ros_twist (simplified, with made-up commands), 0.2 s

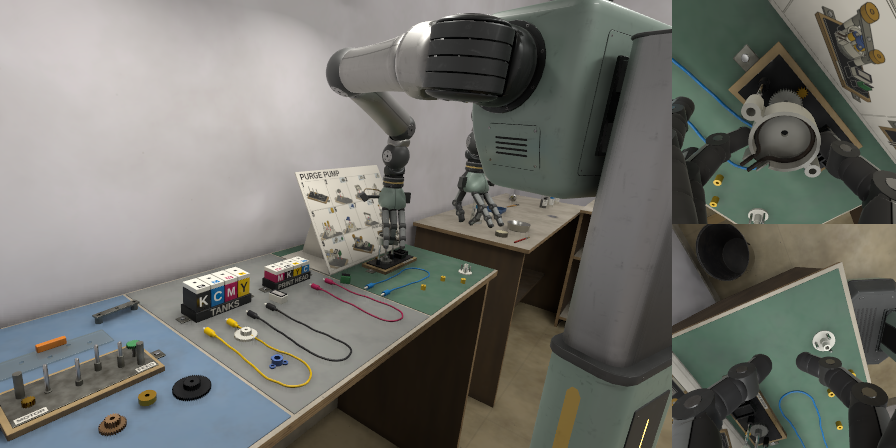R 461 -281 147, 1 0 -100, -100 -3 -1, 19, tips 0 -19 145, 23 102 129, 0 18 146, -23 102 129. L 526 -31 96, -1 -1 -100, 90 -43 0, 51, tips 0 36 145, 23 -78 145, 0 -33 146, -23 -78 145. Base. Camera -362 702 427, 82 -51 -26, -51 -86 7

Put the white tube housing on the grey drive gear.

right_twist: {linear: {x: 0.000, y: 0.000, z: 0.000}, angular: {x: 0.00, y: 0.00, z: 0.00}}
right_gripper: {position: 0.020}
right_thumb: {thumb_x: 0.000, thumb_y: 0.000, thumb_z: 0.000}
right_index: {index_x: 0.000, index_y: 0.000, index_z: 0.000}
right_middle: {middle_x: 0.000, middle_y: 0.000, middle_z: 0.000}
right_ring: {ring_x: 0.000, ring_y: 0.000, ring_z: 0.000}
left_twist: {linear: {x: 0.000, y: -0.001, z: -0.022}, angular: {x: 0.00, y: 0.00, z: 0.00}}
left_gripper: {position: 0.037}
left_thumb: {thumb_x: 0.000, thumb_y: 0.000, thumb_z: 0.000}
left_index: {index_x: 0.000, index_y: 0.000, index_z: 0.000}
left_middle: {middle_x: 0.000, middle_y: 0.000, middle_z: 0.000}
left_ring: {ring_x: 0.000, ring_y: 0.000, ring_z: 0.000}
cmd_vel: {linear: {x: 0.000, y: 0.000}, angular: {z: 0.00}}
